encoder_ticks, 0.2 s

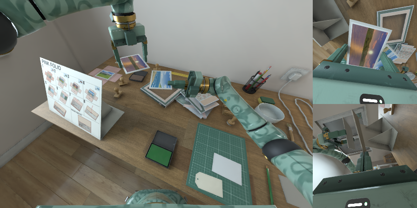R joints 49 33 -35 93 143 -65 -143, 547 -61 222, 8 100 0, 0 0 -100, 1. L joints 124 14 -101 63 150 -116 -69, 601 96 298, 0 -1 -100, 42 -91 1, 96. Torso joints 236. Base. Head 0 50. Camera 188 0 515, 64 0 -77, 0 -100 0
2610,2428,1651,3108,3674,1312,426,1,3461,2211,897,2768,3754,732,1266,96,236,0,0,2048,2048,2617

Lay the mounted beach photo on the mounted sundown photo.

2609,2429,1650,3110,3672,1313,427,0,3460,2214,897,2769,3753,733,1265,93,236,0,4,2045,2047,2617
